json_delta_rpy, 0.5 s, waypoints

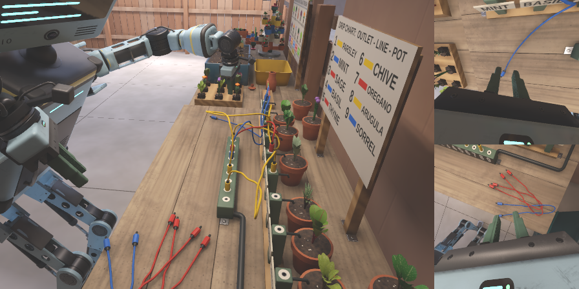R 403 -344 1066, 38 25 -89, 55 -83 1, 27. L 630 428 970, 6 22 -97, -24 -94 -23, 24. Base. Camera 691 -724 1370, -9 86 -50, 99 11 2

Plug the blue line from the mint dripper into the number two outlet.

{"right": {"position": {"x": 0.1, "y": -0.1, "z": 0.0}}, "left": {"position": {"x": -38.8, "y": -34.8, "z": -36.1}, "rotation": {"roll": 3.5, "pitch": 32.7, "yaw": -4.5}, "grip": 0.25}, "base": {"forward": 0.0, "left": 0.2, "turn_left": 0.0}}
